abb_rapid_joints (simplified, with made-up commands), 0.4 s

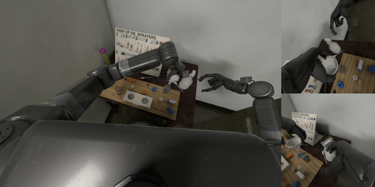R joints -14 48 21 107 87 -63 8, 379 -356 935, 0 64 -77, 100 0 0, 61, tips 15 9 124, 23 85 126, 6 85 125, -10 40 66, -22 39 60. L joints 59 -1 -69 89 44 -77 23, 409 -172 959, -3 5 -100, -57 82 6, 66, tips 15 -6 124, 24 -88 126, 6 -87 125, -10 -41 61, -21 -40 55. Torso joints 357. Base. Head 4 64. Camera 56 1 1428, 44 3 -90, 6 -100 0
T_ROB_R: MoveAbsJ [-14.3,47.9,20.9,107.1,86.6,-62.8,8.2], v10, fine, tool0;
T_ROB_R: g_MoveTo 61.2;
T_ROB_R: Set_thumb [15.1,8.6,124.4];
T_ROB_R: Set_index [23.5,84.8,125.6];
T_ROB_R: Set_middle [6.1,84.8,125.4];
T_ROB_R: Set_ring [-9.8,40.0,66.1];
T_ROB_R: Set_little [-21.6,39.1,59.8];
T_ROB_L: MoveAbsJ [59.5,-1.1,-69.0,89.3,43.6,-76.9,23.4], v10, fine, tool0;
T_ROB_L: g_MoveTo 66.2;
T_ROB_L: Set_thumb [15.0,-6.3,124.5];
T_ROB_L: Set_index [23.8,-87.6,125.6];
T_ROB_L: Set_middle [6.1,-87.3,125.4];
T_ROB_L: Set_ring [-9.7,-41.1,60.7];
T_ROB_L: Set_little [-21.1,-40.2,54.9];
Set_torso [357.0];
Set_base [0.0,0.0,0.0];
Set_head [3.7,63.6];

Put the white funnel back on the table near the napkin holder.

T_ROB_R: MoveAbsJ [-16.0,44.4,23.5,109.5,89.0,-60.9,0.2], v40, fine, tool0;
T_ROB_R: g_MoveTo 43.6;
T_ROB_R: Set_thumb [15.1,19.6,124.4];
T_ROB_R: Set_index [23.5,73.8,125.6];
T_ROB_R: Set_middle [6.1,73.8,125.4];
T_ROB_R: Set_ring [-9.8,40.0,66.2];
T_ROB_R: Set_little [-21.4,39.1,59.8];
T_ROB_L: MoveAbsJ [56.4,3.2,-64.8,93.8,46.8,-73.0,23.1], v50, fine, tool0;
T_ROB_L: g_MoveTo 51.0;
T_ROB_L: Set_thumb [15.0,-11.5,124.5];
T_ROB_L: Set_index [23.6,-85.8,125.7];
T_ROB_L: Set_middle [6.0,-83.8,125.5];
T_ROB_L: Set_ring [-9.8,-40.8,60.7];
T_ROB_L: Set_little [-20.7,-40.2,55.0];
